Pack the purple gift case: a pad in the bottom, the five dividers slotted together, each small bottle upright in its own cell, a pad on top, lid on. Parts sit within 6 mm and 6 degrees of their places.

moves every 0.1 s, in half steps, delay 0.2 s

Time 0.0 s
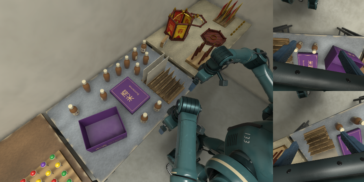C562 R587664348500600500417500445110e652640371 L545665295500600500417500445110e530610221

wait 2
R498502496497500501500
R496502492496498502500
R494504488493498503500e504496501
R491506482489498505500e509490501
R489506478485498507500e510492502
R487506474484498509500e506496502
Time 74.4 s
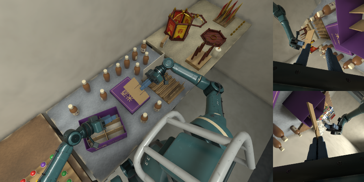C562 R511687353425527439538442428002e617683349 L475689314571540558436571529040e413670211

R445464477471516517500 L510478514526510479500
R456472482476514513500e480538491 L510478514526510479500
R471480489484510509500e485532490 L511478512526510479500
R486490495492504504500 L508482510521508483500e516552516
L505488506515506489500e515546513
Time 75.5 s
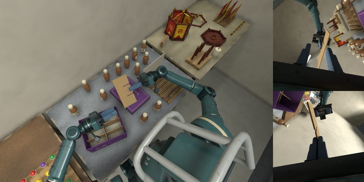C562 R496677347415499447538429440002e611693347 L478681319584499554462570561040e418689216

L521520539e519542543
L527522548e521540551
L534516546
L537508535
L533504526
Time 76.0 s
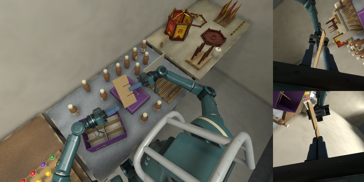C562 R496677347415500447538429440002e611693347 L482685327584499554462570561026e421697224

L525500517
L513500509
hold
L500500500
hold
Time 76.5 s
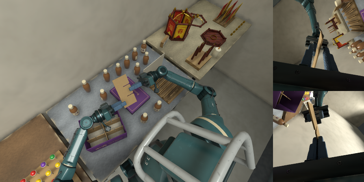C562 R496677347415500447538429440002e611693347 L490686333584499554462570561026e424699232

L500500500498500499474
hold
hold
hold
hold
hold
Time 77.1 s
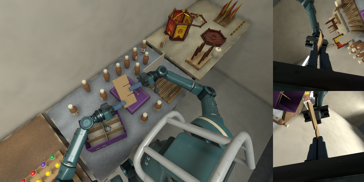C562 R496677347415499447538429441002e611693347 L490686333584499554462571560003e424699232

R500500500500502500520
hold
hold
hold
hold
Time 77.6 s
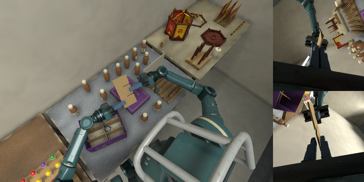C562 R496677347415500448537429440016e611693347 L490686333584499554462571560002e424699232

hold
R502500501 L498500499
R510500507 L490500493
R523500516e510512490 L480500486499498502500
R542502527502498501500 L475504480491494506500
R558506533504496498503 L477508477480490511500
R565514533513492492500 L485510480475488515500
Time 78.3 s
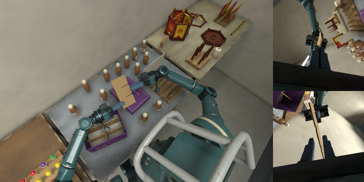C562 R499677349415499448537429440022e612694346 L488686332584499555462571560002e423699230

R563524524524488487500 L493510485473486515500
R560530519529484486500 L496510488471484517500
R559532517530484484500 L497510486471484517500e476426496
R559534517530484482500 L497510483471486517500e479428495
R558534518530484482500 L497510483471486517500
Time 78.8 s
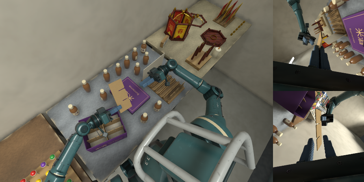C562 R515682356420514442537436433025e619690345 L484688327575522562447576538002e416684223

R558534518531482483500 L496510485471484517500
R560534519531482483500 L497510483470484516500
R560532519529484483500e516472501 L497510483471484514500
R560532519529484483500 L495510482473484515500
R558530521531482483500 L495508482471484517500
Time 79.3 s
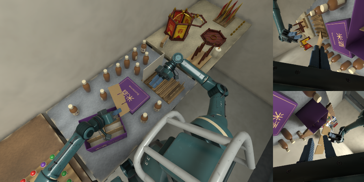C562 R531691360434544439539451422025e623683346 L484691323562549562432573510002e412668224

R558532521531482483500 L495508482470486516500
R560532522531484483500 L495508482470486516500
R560532522530484482500 L496508481471484517500
R560530522530484482500 L496508481471484517500e503466534
R560530522530484484500 L494508481473484515500
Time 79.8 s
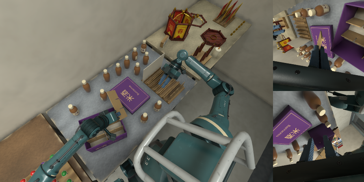C562 R547700366452569447545467417025e627678345 L483693318545572553423561481002e412661230

R559530524530482484500 L495506479471484517500
R561530525530482482500 L498506479471484517500
R561528525530484482500 L496506481471486517500
R559528524530484484500 L495506479473486515500
R559528524530484484500 L496504478473484515500
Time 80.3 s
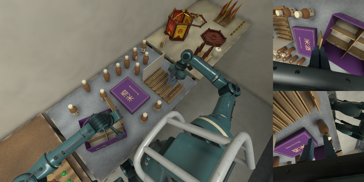C562 R565709373474590465555484418025e634673341 L482696312524591534420538453002e415651243

R561528525531484483500 L496504478471484517500
R559526527531484483500 L496504478471486517500
R558524525529484483500 L498504479473486515500
R547518520524488487500 L498502482478488511500
R533514516517492490500 L498502489484492509500
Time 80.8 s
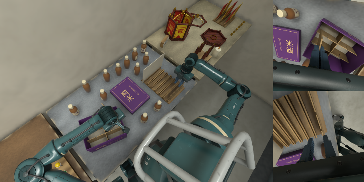C562 R580716379491599487564496423025e641668336 L481697306508599514424515437002e419646251

R517508507509496494500 L499502494492496504500
R506504502
hold
hold
R495506497 L500514500e502500501
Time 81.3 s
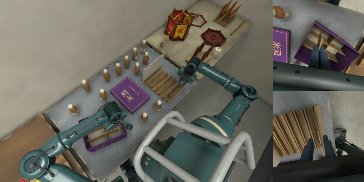C562 R587719382499600500569501428025e645665333 L481698304501600501428502431002e421644256

R490518493 L499530502500502500500
R485536487 L496548499500510500500
R483548483 L495560497500520500500
R486552485502498501500 L493562493500522500500
R493550493 L493554493502520501500
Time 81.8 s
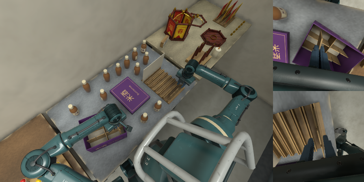C562 R585725380499600500569501427025e644666333 L480705304501600501424501435002e421647257

R498538499500500500500 L495540497502514501500
R500526500 L498528499
R500514500 L498524499500504500500
L498524499500506500500
L497524498500510500500
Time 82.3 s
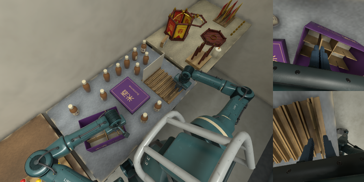C562 R584735379499600500569501428025e643669334 L479718303500600502416501446002e420655256

L495526497500514500500
L492526497500516500500
L492526497500516500500e499508497
L495530497500512500500e498510499
L497532498500508500500e501510498
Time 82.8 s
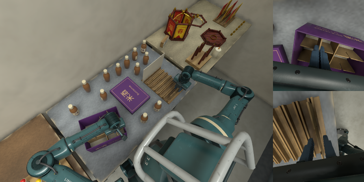C562 R584735379499600501569501428025e643669334 L477724302500600502411501455002e419658255

L498534499e498516499
L500534500e502516504
Re500496500 L500532500e503518507
L500526500
L500514500
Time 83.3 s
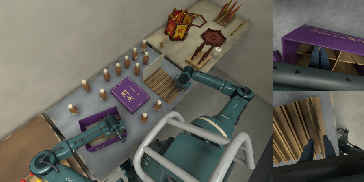C562 R584735379499600501569501428025e643669334 L477733302500600502408501460002e419661255

L500506500
hold
hold
R500500500500500500475 L500500500500500500514
hold
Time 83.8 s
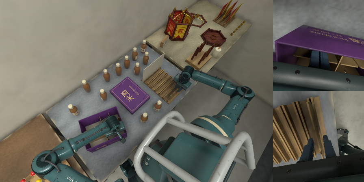C562 R584735379499600501569501428025e643669334 L477736302500600501409501460002e420663256

hold
hold
hold
hold
R500494500 L500494500
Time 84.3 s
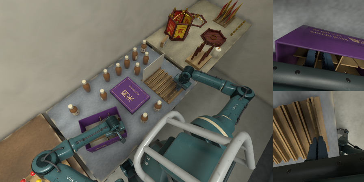C562 R584735379499600501569501428002e643669334 L477736302500600501409501460016e420663256

R500482500 L500482500
R496464499499502502500 L500464500
R489444495495504504500 L500438500
R474436489488506506500 L500418500
R455444481478510511500 L500406500
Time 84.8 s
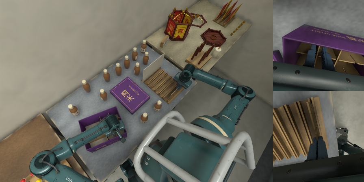C562 R583730379498600500569501427002e644668333 L477730302500600502408501460016e419661255

R444452476471514514500 L501410503505502496524e495452482
R441454473470516516500 L502428508512506489500
R439454472471516517500 L501452513519508484500
R438452474470516518500 L503472517524510480500
R438452474469516517500 L503482517526510479500
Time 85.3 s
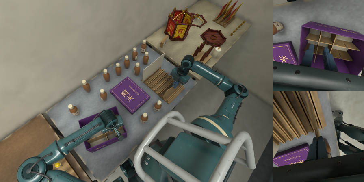C562 R570715373485597479560492421002e638670338 L477708303506600508408508463029e418650250

R438452474470516516500 L503484517528510478500
R438452474470516516500 L503482517526512477500
R439452475470516516500 L504484515526512477500
R439454475470516518500 L503484517528510478500
R437456476470518518500 L503482517528510478500
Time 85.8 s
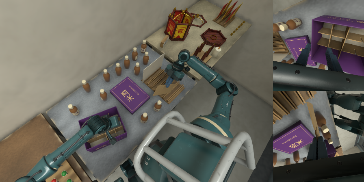C562 R552701365464582455550476417002e628675345 L478702307529590532409537479040e412656234

R437460476470518516500e480508511 L504480515525512478500
R437466476470516516500 L503480514525512478500
R435468477471516517500 L503480514528510478500
R435470477470516518500 L503480514528510478500
R435472477470516518500 L503478514528510478500
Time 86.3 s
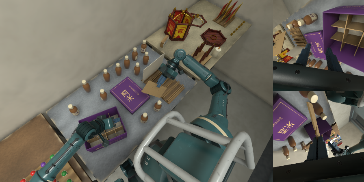C562 R536691359447563443542461418002e624678347 L478697311548574547417555498040e411661224

R434476479471516517500 L503478514526510477500
R434480476470516516500 L502478511528510478500
R434480479469516517500 L502480511528510478500e503520478
R436482480471516517500 L502480511526512479500
R434482479471518517500 L501478513526512479500
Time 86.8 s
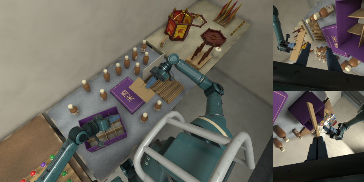C562 R517683353429533438538444426002e617686348 L479691315567546558432570523040e412668214

R434480479471518517500e480530494 L501476513528510478500
R436480480471516517500e477530494 L500476510528510478500
R444484483473514515500e477532491 L502478508528512478500
R458488488479512512500e481528492 L500478510528512478500e515558510
R473492493487508508500 L499480509525510481500e519562511
